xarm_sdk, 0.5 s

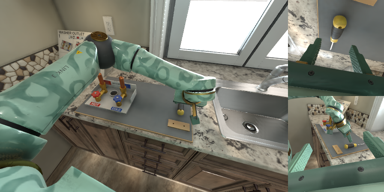R 340 -294 266, 30 95 -7, 91 -27 31, 110. L 525 -15 102, 53 5 -84, -11 99 -1, 60. Base. Camera 140 31 471, 67 27 -69, 38 -93 0
right.set_servo_cartesian([340.0, -293.7, 265.7, 102.6, -71.6, 150.5])
right.set_gripper_position(850)
left.set_servo_cartesian([524.9, -15.0, 102.1, -179.0, 32.4, -173.2])
left.set_gripper_position(467)
base.move(0.0, 0.0, 0.0)

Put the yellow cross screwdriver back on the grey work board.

right.set_servo_cartesian([339.9, -293.5, 265.8, 102.7, -71.6, 150.4])
left.set_servo_cartesian([506.6, -14.6, 168.5, -179.2, 32.2, -173.3])
